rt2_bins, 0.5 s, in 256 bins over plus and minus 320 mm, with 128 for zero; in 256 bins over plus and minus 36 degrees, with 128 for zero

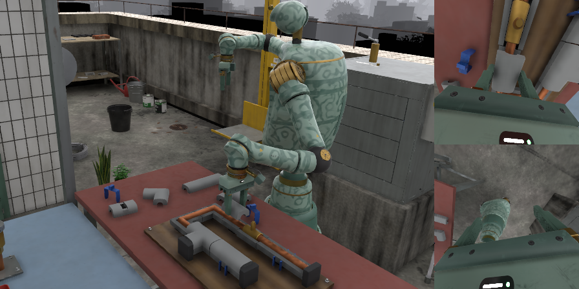R 395 -260 305, 0 0 -100, 0 -100 0, 110. L 143 561 96, 0 0 -100, 59 81 0, 51. Base. Camera -92 1715 768, 24 -90 -36, -96 -27 3

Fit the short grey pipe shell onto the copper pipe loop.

0 128 128 128 128 128 128 0 128 128 123 128 128 126 147 128 128 128
